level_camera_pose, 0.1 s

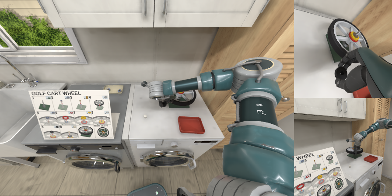R 110 484 430, 3 100 3, 70 -4 71, 28, tips 15 24 125, 24 66 125, 7 68 125, -10 43 56, -22 42 51. Base. Camera 1452, 0 71 71, 100 0 0
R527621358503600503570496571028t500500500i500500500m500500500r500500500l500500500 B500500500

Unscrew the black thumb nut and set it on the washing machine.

R524629354503600501576497565013t500512497i499494498m500494498
